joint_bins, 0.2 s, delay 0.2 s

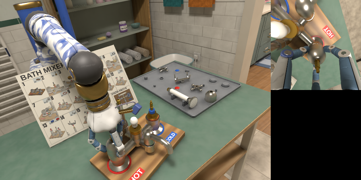R joints 8 70 21 40 -19 69 65, 720 -4 102, 6 3 -100, 50 -86 1, 42, tips 0 -28 146, 26 16 146, -25 14 146. Torso joints 594. Base. Camera 1072 -105 498, -74 42 -52, 56 82 -13

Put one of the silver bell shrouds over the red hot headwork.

128 128 128 128 128 128 128 53 128 115 133 144 137 135 113 135 134 128 128 128 128
